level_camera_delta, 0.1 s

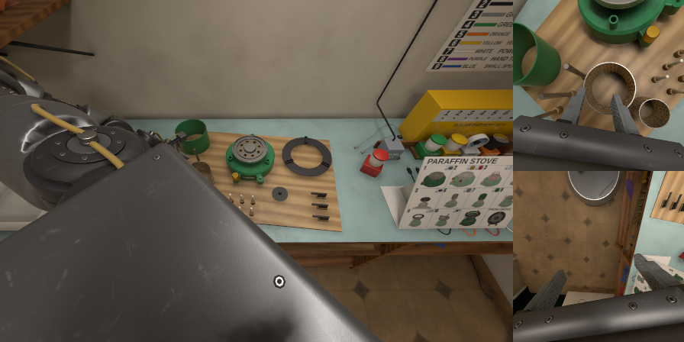R 423 336 -24, 0 100 0, -31 0 95, 110. L -266 628 466, 29 89 35, 39 22 -89, 42. Base. Head 43 56. Camera 780, 0 82 57, 100 0 0

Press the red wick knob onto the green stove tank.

R500500501 L449505503503475479500 B500500500
